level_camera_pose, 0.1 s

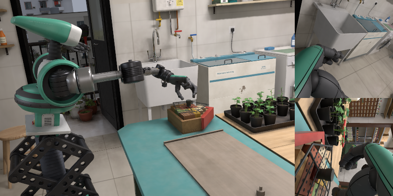R 175 396 1332, 17 63 -75, 98 -16 9, 44, tips 15 17 124, 24 76 125, 6 76 125, -10 40 66, -21 39 60. L -429 149 1826, 89 45 -11, -9 -7 -99, 96, tips 15 12 123, 21 -106 124, 4 -106 125, -13 -107 122, -28 -104 102. Base. Camera 1324, -2 28 96, 100 8 0
R544599583517563425598484509044t500500500i500500500m500500500r500500500l500500500 L393537707589545489491493401096t500500500i500500500m500500500r500500500l500500500 B500500500

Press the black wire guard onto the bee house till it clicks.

R545601584514564424599484505044r500500499 L393537706589545489491493401096
